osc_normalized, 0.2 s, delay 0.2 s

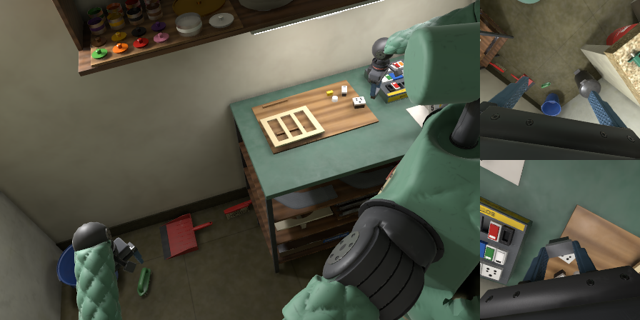R 513 -748 941, 1 0 -100, -9 100 0, 45. L 648 500 1094, 0 0 -100, 0 100 0, 110. Base. Camera 16 539 2076, 49 -43 -76, -76 -64 -12

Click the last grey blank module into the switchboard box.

[-0.084, -0.302, -0.008, -0.011, 0.006, 0.411, 0.36, 0.001, -0.003, 0.001, 0.000, 0.000, 0.000, -1.00, 0.000, 0.000, 0.000]
